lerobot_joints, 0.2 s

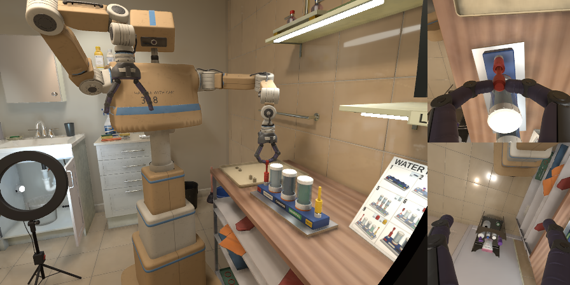R joints 134 27 -95 121 -83 41 94, 293 -187 1235, 0 0 -100, 0 100 0, 126, tips 0 -74 146, 0 74 147. L joints 88 51 -106 94 -72 -3 29, 382 379 954, 0 0 -100, 24 97 0, 12, tips 0 15 129, 0 -13 130. Torso joints 625. Base. Camera 1134 -348 1286, -84 50 -22, 51 86 -2
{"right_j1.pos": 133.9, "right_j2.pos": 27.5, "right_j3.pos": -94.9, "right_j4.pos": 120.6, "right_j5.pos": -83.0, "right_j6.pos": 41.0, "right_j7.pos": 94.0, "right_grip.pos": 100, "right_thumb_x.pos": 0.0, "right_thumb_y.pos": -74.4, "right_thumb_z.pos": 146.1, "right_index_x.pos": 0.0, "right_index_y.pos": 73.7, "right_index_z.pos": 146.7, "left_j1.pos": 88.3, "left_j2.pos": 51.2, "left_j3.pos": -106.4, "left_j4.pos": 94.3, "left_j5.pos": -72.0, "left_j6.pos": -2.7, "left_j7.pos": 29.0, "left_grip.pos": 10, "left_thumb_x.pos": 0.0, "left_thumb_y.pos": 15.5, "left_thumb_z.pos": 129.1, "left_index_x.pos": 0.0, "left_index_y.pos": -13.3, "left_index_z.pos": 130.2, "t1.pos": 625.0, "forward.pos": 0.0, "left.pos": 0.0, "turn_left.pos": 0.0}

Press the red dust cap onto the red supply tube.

{"right_j1.pos": 133.9, "right_j2.pos": 27.5, "right_j3.pos": -94.9, "right_j4.pos": 120.6, "right_j5.pos": -83.0, "right_j6.pos": 41.0, "right_j7.pos": 94.0, "right_grip.pos": 100, "right_thumb_x.pos": 0.0, "right_thumb_y.pos": -74.4, "right_thumb_z.pos": 146.1, "right_index_x.pos": 0.0, "right_index_y.pos": 73.6, "right_index_z.pos": 146.8, "left_j1.pos": 88.3, "left_j2.pos": 51.2, "left_j3.pos": -106.4, "left_j4.pos": 94.4, "left_j5.pos": -72.0, "left_j6.pos": -2.7, "left_j7.pos": 29.0, "left_grip.pos": 11, "left_thumb_x.pos": 0.0, "left_thumb_y.pos": 17.5, "left_thumb_z.pos": 129.2, "left_index_x.pos": 0.0, "left_index_y.pos": -15.3, "left_index_z.pos": 130.2, "t1.pos": 625.0, "forward.pos": 0.0, "left.pos": 0.0, "turn_left.pos": 0.0}
